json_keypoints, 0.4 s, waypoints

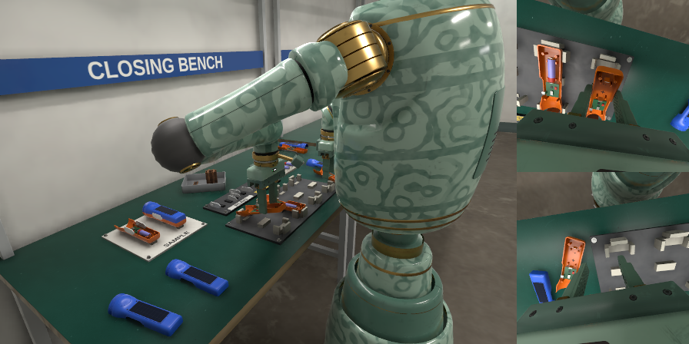R 274 -189 61, 4 -1 -100, -9 100 -2, 53. L 303 152 73, -1 1 -100, 1 100 1, 38. Base. Camera -124 774 452, 55 -76 -35, -82 -57 -5
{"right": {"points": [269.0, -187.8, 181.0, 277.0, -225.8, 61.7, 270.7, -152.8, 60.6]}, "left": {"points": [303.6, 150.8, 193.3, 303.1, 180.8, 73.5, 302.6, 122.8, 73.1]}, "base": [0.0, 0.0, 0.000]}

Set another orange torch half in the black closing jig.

{"right": {"points": [268.5, -253.6, 168.6, 260.5, -290.2, 48.8, 290.0, -223.2, 48.8]}, "left": {"points": [302.9, 146.9, 186.9, 301.3, 172.2, 67.2, 300.9, 124.1, 66.7]}}
